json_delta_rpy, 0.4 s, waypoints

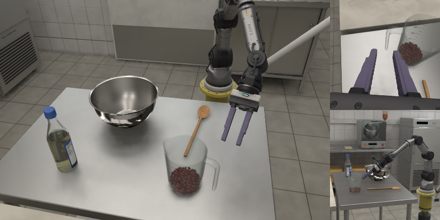R 577 60 157, 75 -22 -63, -28 -96 0, 31. Camera 1190 16 704, -78 -19 -60, -21 98 -3

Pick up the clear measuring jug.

{"arm": {"position": {"x": 4.6, "y": -1.4, "z": -2.0}, "rotation": {"roll": -0.6, "pitch": -1.3, "yaw": 0.0}}}
